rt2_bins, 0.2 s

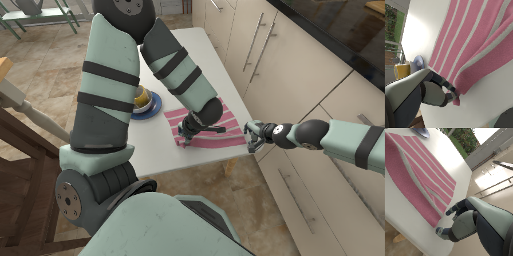R 483 12 598, 1 1 -100, 72 70 2, 20, tips 12 17 104, 13 62 105, 6 37 63, -8 34 56. L 332 209 603, -39 -5 -92, -59 -75 30, 0, tips 12 -34 104, 16 -44 105, 5 -38 53, -8 -36 47. Camera 113 38 1127, 46 29 -84, 54 -84 0

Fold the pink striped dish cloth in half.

0 127 134 123 128 128 131 191 128 128 128 128 128 128 128 128 128 128 128 128 128 128 128 128 128 128 254 128 128 128 128 128 128 128 128 128 128 128 128
